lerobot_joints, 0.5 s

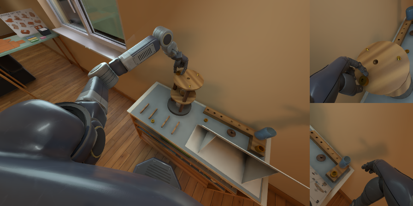R joints 86 57 -37 82 61 -95 -30, 392 -572 300, 0 0 -100, 100 0 0, 96, tips 15 -12 123, 21 106 124, 4 106 125, -13 107 122, -28 104 102. L joints 28 79 -65 69 74 -72 -7, 625 96 321, 0 0 -100, -74 68 0, 5, tips -2 -33 124, 31 -59 125, 7 -45 69, -10 -42 62, -21 -41 56. Torso joints 654. Base. Head 23 55. Camera 100 27 724, 53 23 -82, 39 -92 0
{"right_j1.pos": 85.9, "right_j2.pos": 57.2, "right_j3.pos": -37.0, "right_j4.pos": 82.5, "right_j5.pos": 60.9, "right_j6.pos": -95.4, "right_j7.pos": -29.8, "right_grip.pos": 100, "right_thumb_x.pos": 15.0, "right_thumb_y.pos": -12.0, "right_thumb_z.pos": 123.1, "right_index_x.pos": 21.1, "right_index_y.pos": 105.7, "right_index_z.pos": 124.2, "right_middle_x.pos": 4.0, "right_middle_y.pos": 106.3, "right_middle_z.pos": 125.3, "right_ring_x.pos": -12.5, "right_ring_y.pos": 106.7, "right_ring_z.pos": 121.6, "right_little_x.pos": -28.1, "right_little_y.pos": 104.4, "right_little_z.pos": 102.2, "left_j1.pos": 28.1, "left_j2.pos": 78.7, "left_j3.pos": -65.1, "left_j4.pos": 69.5, "left_j5.pos": 74.1, "left_j6.pos": -71.8, "left_j7.pos": -7.0, "left_grip.pos": 5, "left_thumb_x.pos": -1.7, "left_thumb_y.pos": -32.5, "left_thumb_z.pos": 124.0, "left_index_x.pos": 31.1, "left_index_y.pos": -59.5, "left_index_z.pos": 125.4, "left_middle_x.pos": 6.7, "left_middle_y.pos": -44.7, "left_middle_z.pos": 69.4, "left_ring_x.pos": -9.8, "left_ring_y.pos": -42.2, "left_ring_z.pos": 61.6, "left_little_x.pos": -21.2, "left_little_y.pos": -40.8, "left_little_z.pos": 55.7, "t1.pos": 653.7, "forward.pos": 0.0, "left.pos": 0.0, "turn_left.pos": 0.0, "pan.pos": 23.1, "tilt.pos": 54.9}

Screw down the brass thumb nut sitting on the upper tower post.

{"right_j1.pos": 85.9, "right_j2.pos": 57.2, "right_j3.pos": -37.0, "right_j4.pos": 82.5, "right_j5.pos": 60.9, "right_j6.pos": -95.4, "right_j7.pos": -29.7, "right_grip.pos": 100, "right_thumb_x.pos": 14.9, "right_thumb_y.pos": -12.0, "right_thumb_z.pos": 123.1, "right_index_x.pos": 21.1, "right_index_y.pos": 105.6, "right_index_z.pos": 124.3, "right_middle_x.pos": 3.9, "right_middle_y.pos": 106.3, "right_middle_z.pos": 125.3, "right_ring_x.pos": -12.6, "right_ring_y.pos": 106.7, "right_ring_z.pos": 121.6, "right_little_x.pos": -28.2, "right_little_y.pos": 104.3, "right_little_z.pos": 102.2, "left_j1.pos": 28.1, "left_j2.pos": 78.7, "left_j3.pos": -65.0, "left_j4.pos": 69.5, "left_j5.pos": 74.1, "left_j6.pos": -71.8, "left_j7.pos": -7.0, "left_grip.pos": 14, "left_thumb_x.pos": 15.1, "left_thumb_y.pos": -28.7, "left_thumb_z.pos": 123.6, "left_index_x.pos": 15.9, "left_index_y.pos": -63.0, "left_index_z.pos": 125.0, "left_middle_x.pos": 6.6, "left_middle_y.pos": -44.6, "left_middle_z.pos": 69.5, "left_ring_x.pos": -9.9, "left_ring_y.pos": -42.1, "left_ring_z.pos": 60.8, "left_little_x.pos": -20.8, "left_little_y.pos": -40.8, "left_little_z.pos": 55.8, "t1.pos": 653.6, "forward.pos": -0.1, "left.pos": -0.1, "turn_left.pos": 0.0, "pan.pos": 23.1, "tilt.pos": 54.9}
